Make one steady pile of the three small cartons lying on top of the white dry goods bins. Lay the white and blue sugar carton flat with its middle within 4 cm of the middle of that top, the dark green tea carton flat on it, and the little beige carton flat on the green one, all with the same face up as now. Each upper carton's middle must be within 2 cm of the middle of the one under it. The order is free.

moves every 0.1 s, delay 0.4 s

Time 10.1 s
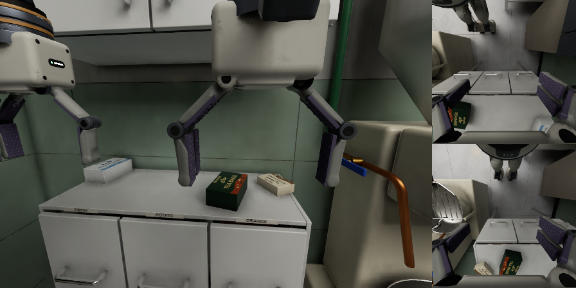C513 R514517287500600500401500510120e567483252 L447517302500600500400500510120e409492257

hold
R506502504501499500500 L497501507
R516505511503497500500 L492504519
R526507519506496500500 L487507532501500500500
R532508523508495500500 L483509541504500500500
R534509524509493500500 L480510545508501499500
R534509524510492500500 L478511547512501499500
R534509525510493500500e532512499 L476512548515501499500
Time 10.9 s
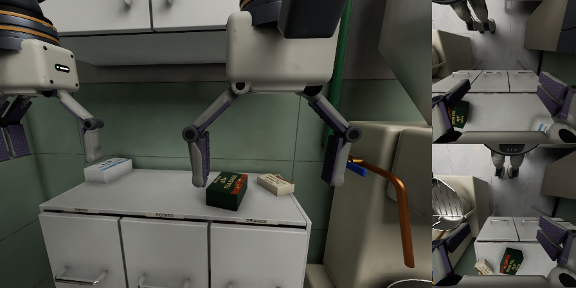C513 R518518290500600503400500507120e569483252 L445518307500600500400500510120e410493259

R535509525510493500500 L475512549517501498500e488515506
R534509524510493500500 L475512548519501498500e485516505
R533509524509494500500 L474513547519501498500e484518504
R528507520507496499500 L473511545520501498500
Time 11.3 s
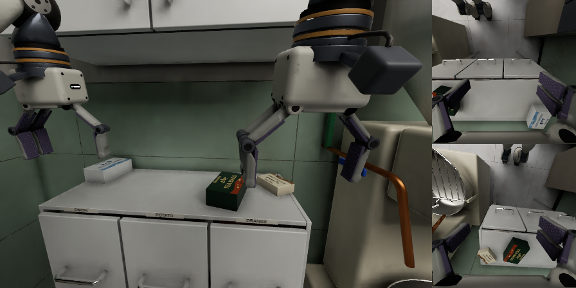C513 R532522300498599516400499497120e581486251 L436522326502599511401501511120e411496265

R524506516504498499500 L471512545520501498500
R514503510 L470513544520501498500
R507501505501500500500 L469514543520501498500
R501501501 L468515541520501498500
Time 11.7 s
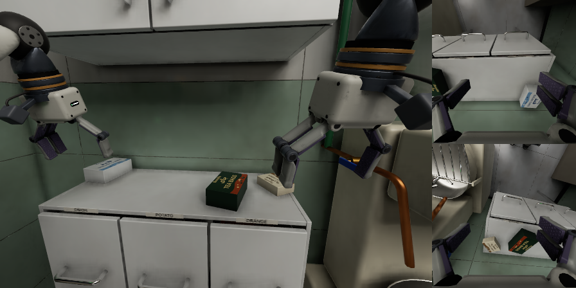C513 R546526310496596528401499488120e594492250 L426528345506594534401502514120e406502267

L466515539519501498500
L464516537518501497500
L463516534517501498500
L466515528514500499500
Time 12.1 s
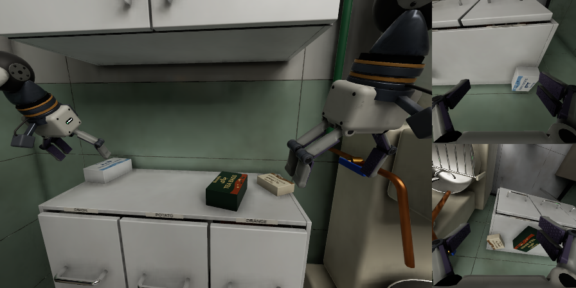C513 R551527314495595531401500486120e598494250 L414533363510582556401501516120e400510268

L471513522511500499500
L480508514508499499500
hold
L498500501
